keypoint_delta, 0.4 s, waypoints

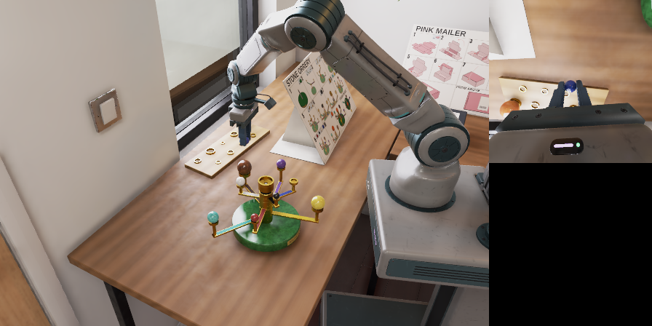R -20 662 1056, -1 100 1, -40 0 -91, 22. Base. Camera 758, -2 58 81, 100 3 0

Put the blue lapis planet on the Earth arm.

R560462377487499479515499516 B500500500
